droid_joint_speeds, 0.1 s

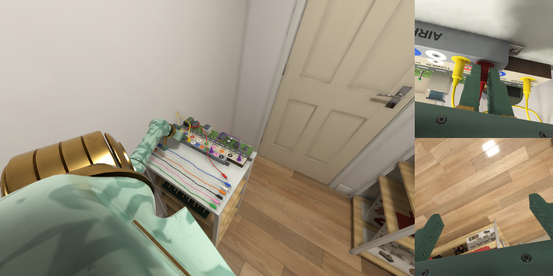R joints 17 140 -10 122 162 -86 39, 292 -401 420, 0 0 -100, 0 100 0, 110. L joints 0 32 38 79 64 -68 -8, 402 645 54, 64 18 -75, -25 97 1, 10. Torso joints 418. Base. Head 50 42. Camera 93 62 622, 48 57 -67, 77 -64 0

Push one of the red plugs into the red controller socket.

[0.04, -0.01, -0.04, 0.01, -0.01, -0.01, -0.01, 0.00, -0.05, 0.05, 0.03, 0.25, 0.04, -0.21, 0.26, 1.00, 0.000, 0.000, 0.000, 0.00, 0.00, 0.00]
